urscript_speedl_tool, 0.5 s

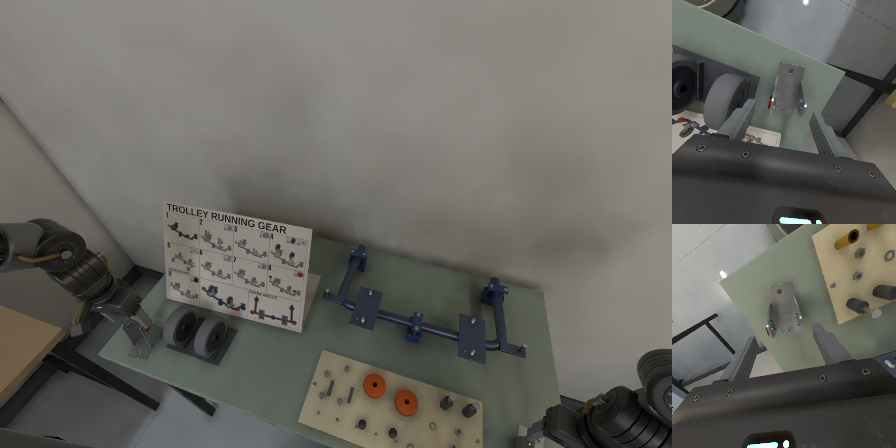R 414 706 88, 0 100 0, -85 0 53, 76. L -502 706 345, 0 100 0, -98 0 18, 76. Base. Camera 815, 0 73 69, 100 0 0

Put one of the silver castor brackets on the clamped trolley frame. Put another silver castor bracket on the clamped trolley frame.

speedl(in_tool([0.006, 0.001, 0.028, 0.00, 0.00, -0.07]), a=5) # right
rq_move(79) # right
speedl(in_tool([-0.005, 0.005, 0.027, 0.00, 0.00, -0.05]), a=5) # left
rq_move(79) # left
set_base([0.000, 0.000, 0.000])
